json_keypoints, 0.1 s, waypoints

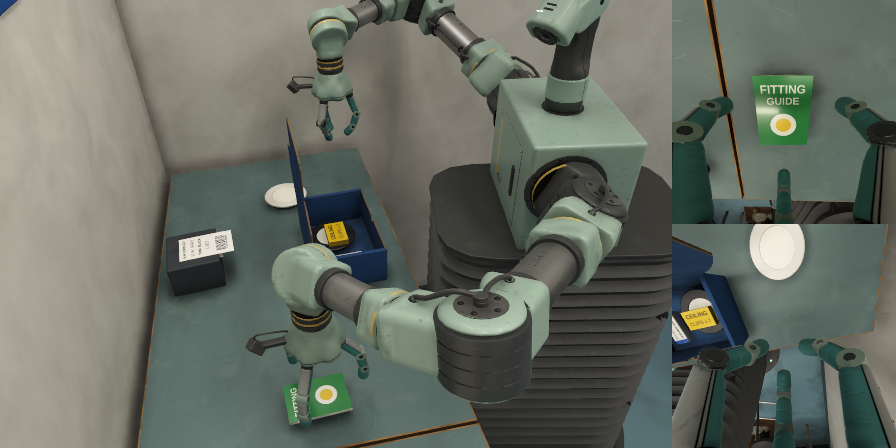R 443 -305 190, 0 0 -100, -49 -87 0, 40, tips 0 -28 147, 24 14 147, -24 14 147. L 448 331 60, 0 0 -100, 71 -70 0, 125, tips 0 70 146, 61 -35 146, -61 -36 147. Base. Camera 348 885 796, 8 -80 -60, -100 -4 -7
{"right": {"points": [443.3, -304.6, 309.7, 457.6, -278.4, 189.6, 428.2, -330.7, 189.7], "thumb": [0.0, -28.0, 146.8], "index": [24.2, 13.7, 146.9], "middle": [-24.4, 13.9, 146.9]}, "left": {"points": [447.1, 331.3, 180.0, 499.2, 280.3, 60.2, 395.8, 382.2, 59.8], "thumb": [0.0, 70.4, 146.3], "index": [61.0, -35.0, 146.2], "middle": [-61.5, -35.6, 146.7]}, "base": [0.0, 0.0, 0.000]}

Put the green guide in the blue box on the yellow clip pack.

{"right": {"points": [443.6, -304.8, 309.6, 457.7, -278.4, 189.5, 428.1, -330.9, 189.6], "thumb": [0.0, -27.5, 146.9], "index": [24.6, 13.8, 147.0], "middle": [-24.9, 13.9, 147.0]}, "left": {"points": [446.9, 330.7, 153.6, 490.9, 288.2, 33.6, 404.0, 374.7, 33.7], "thumb": [0.0, 59.7, 146.2], "index": [50.2, -28.8, 146.2], "middle": [-52.4, -30.1, 146.7]}, "base": [0.0, 0.1, -0.001]}
